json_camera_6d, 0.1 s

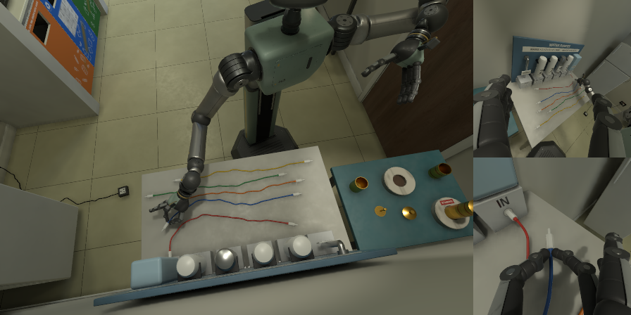R -304 282 1063, -50 79 35, -81 -57 13, 2, tips 0 -13 145, 23 88 141, 0 7 146, -23 83 142. L 463 -222 728, -54 84 7, -84 -53 -5, 126, tips 0 76 145, 23 -74 147, 0 -74 147, -23 -74 147. Base. Camera 1138, -5 -40 -92
{"right": {"position": [-0.304, 0.282, 1.063], "rotation": [-0.298, 0.220, -0.929, -0.814, -0.567, 0.127], "gripper": 0.002, "thumb": [0.000, -0.013, 0.145], "index": [0.023, 0.088, 0.141], "middle": [0.000, 0.007, 0.146], "ring": [-0.023, 0.083, 0.142]}, "left": {"position": [0.463, -0.222, 0.728], "rotation": [0.003, 0.085, -0.996, -0.844, -0.535, -0.048], "gripper": 0.126, "thumb": [0.000, 0.076, 0.145], "index": [0.023, -0.074, 0.147], "middle": [0.000, -0.074, 0.147], "ring": [-0.023, -0.074, 0.147]}, "base": [0.000, 0.000, 0.000]}

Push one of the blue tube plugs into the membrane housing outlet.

{"right": {"position": [-0.287, 0.289, 1.053], "rotation": [-0.133, 0.273, -0.953, -0.922, -0.388, 0.018], "gripper": 0.000, "thumb": [0.000, 0.005, 0.136], "index": [0.023, 0.089, 0.140], "middle": [0.000, -0.019, 0.131], "ring": [-0.023, 0.078, 0.145]}, "left": {"position": [0.464, -0.222, 0.728], "rotation": [0.003, 0.084, -0.996, -0.844, -0.535, -0.048], "gripper": 0.126, "thumb": [0.000, 0.076, 0.145], "index": [0.023, -0.074, 0.147], "middle": [0.000, -0.074, 0.147], "ring": [-0.023, -0.074, 0.147]}, "base": [0.000, 0.000, 0.000]}
